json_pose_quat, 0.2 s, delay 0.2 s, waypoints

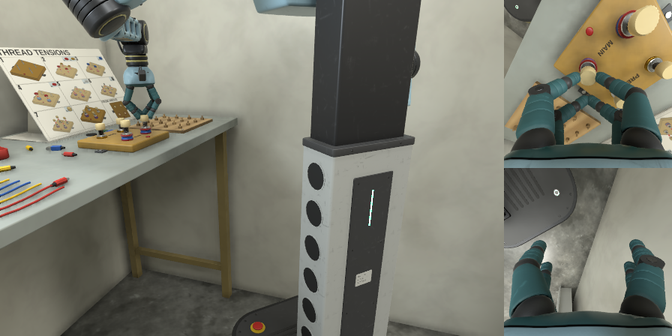R 134 -260 528, 22 -1 -98, 88 -42 20, 112, tips 19 -66 131, 19 66 131, -19 66 131, -19 -66 131. L 387 369 916, 0 0 -100, 3 100 0, 17, tips 19 17 130, 19 -17 130, -19 -5 126, -19 5 126. Base. Camera -653 503 1076, 86 -40 -31, -42 -91 -1
{"right": {"position": [0.134, -0.260, 0.528], "rotation": [0.065, 0.839, 0.534, 0.089], "gripper": 0.112, "thumb": [0.019, -0.066, 0.131], "index": [0.019, 0.066, 0.131], "middle": [-0.019, 0.066, 0.131], "ring": [-0.019, -0.066, 0.131]}, "left": {"position": [0.387, 0.369, 0.916], "rotation": [0.001, -0.013, -1.000, 0.002], "gripper": 0.017, "thumb": [0.019, 0.017, 0.130], "index": [0.019, -0.017, 0.130], "middle": [-0.019, -0.005, 0.126], "ring": [-0.019, 0.005, 0.126]}, "base": [0.000, 0.000, 0.000]}

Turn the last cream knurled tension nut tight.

{"right": {"rotation": [0.059, 0.839, 0.533, 0.093]}, "left": {"position": [0.386, 0.363, 0.916], "rotation": [0.001, -0.171, -0.985, 0.002], "gripper": 0.002, "thumb": [0.018, -0.008, 0.117], "index": [0.021, 0.022, 0.105], "middle": [-0.019, 0.021, 0.108], "ring": [-0.019, -0.020, 0.108]}, "base": [0.000, 0.000, 0.001]}
